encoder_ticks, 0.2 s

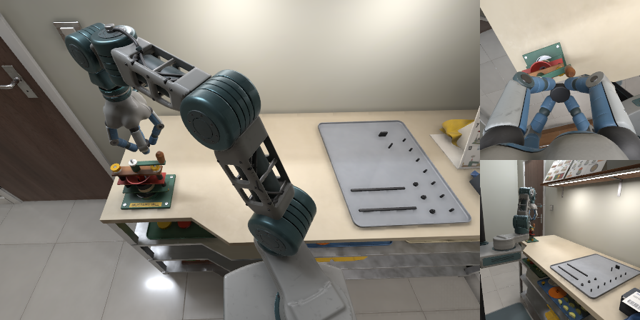R joints -21 -33 24 68 -2 88 -149, 460 407 265, -1 -1 -100, -90 -44 1, 29, tips 0 -24 156, 24 0 157, 0 24 157, -24 0 157. Torso joints 587. Base. Head -3 52. Camera 15 160 733, 62 -3 -78, -5 -100 0
1807,1671,2323,2826,2020,3050,349,29,0,-24,156,24,0,157,0,24,157,-24,0,157,587,0,0,2048,2015,2634

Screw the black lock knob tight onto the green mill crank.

1787,1664,2423,2703,2024,3065,301,15,0,-16,153,10,0,151,0,9,149,-10,0,150,588,0,0,2048,2016,2635
